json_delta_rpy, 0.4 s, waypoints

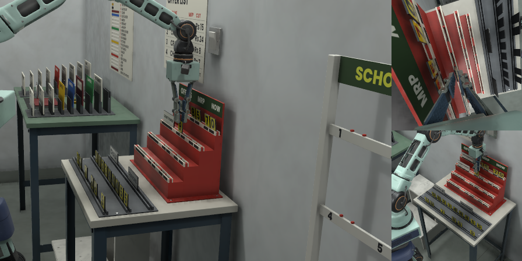R 625 183 198, 0 -1 -100, -96 -29 0, 12. Base. Camera 509 -1495 572, 10 97 -24, 99 -9 5

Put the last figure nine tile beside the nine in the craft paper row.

{"arm": {"position": {"x": -27.6, "y": -35.8, "z": 12.6}, "grip": 0.15}}
